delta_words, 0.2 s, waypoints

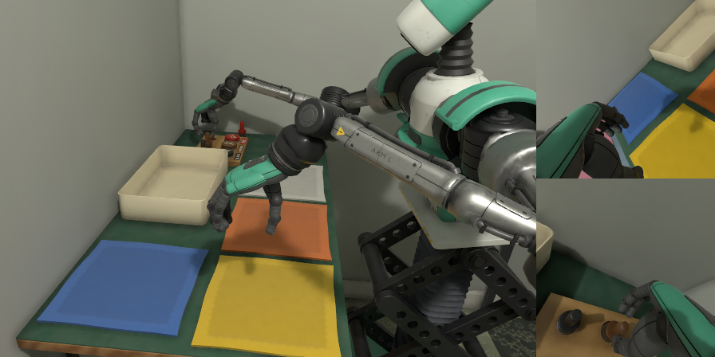R -197 488 1354, 1 100 1, -93 1 37, 34, tips 15 22 124, 24 71 126, 7 71 125, -10 40 66, -22 39 59. L -17 361 572, -1 100 -1, 96 1 -27, 60, tips 15 -10 124, 21 -85 125, 4 -85 125, -12 -85 122, -27 -87 109. Base. Camera 557, 2 44 90, 100 -4 0

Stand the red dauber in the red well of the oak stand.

R up 20 tipaway 0 open 1t500499500m500500500r500500500l501500500 L up 1 close 1t500500500i500500500m500500500r500500500 B500500500
